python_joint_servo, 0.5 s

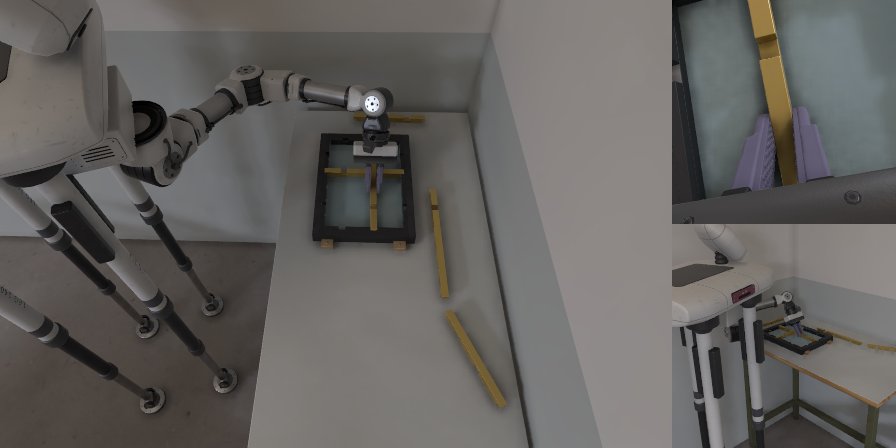R joints -50 81 83 94 70 85 67, 740 -80 878, -19 -49 -85, -94 35 0, 15. Torso joints 603. Base. Camera 438 -761 1789, 15 54 -82, 95 -30 -2
arm.servo_j([-0.870, 1.405, 1.455, 1.643, 1.218, 1.477, 1.162])
arm.gripper.move(0.015)
torso.move(0.603)
base.move(0.000, 0.000, 0.000)

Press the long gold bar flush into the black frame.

arm.servo_j([-0.877, 1.408, 1.448, 1.651, 1.217, 1.474, 1.163])
arm.gripper.move(0.000)
